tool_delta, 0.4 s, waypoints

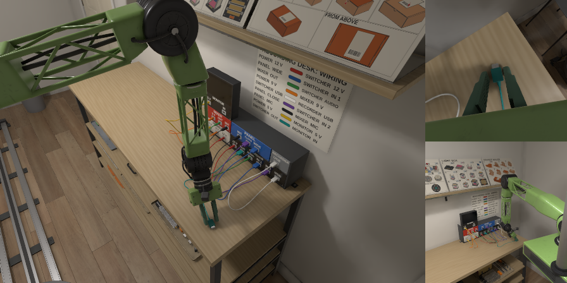R 3 842 543, 21 82 -52, -93 0 -38, 30. Base. Camera 1676, 1 65 76, 100 -1 0

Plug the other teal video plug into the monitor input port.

R496500507500500500500 B500500500
